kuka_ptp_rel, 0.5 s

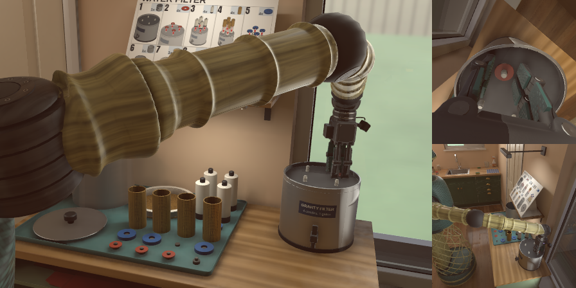R joints 105 35 42 51 -53 -70 -109, 962 -497 194, 0 1 -100, -93 -38 0, 42. Torso joints 730. Base. Camera -293 -593 631, 89 33 -30, 36 -93 3

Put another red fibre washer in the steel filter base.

PTP_REL {A1 7.49, A2 4.57, A3 -1.67, A4 14.43, A5 -3.79, A6 1.83, A7 2.95}
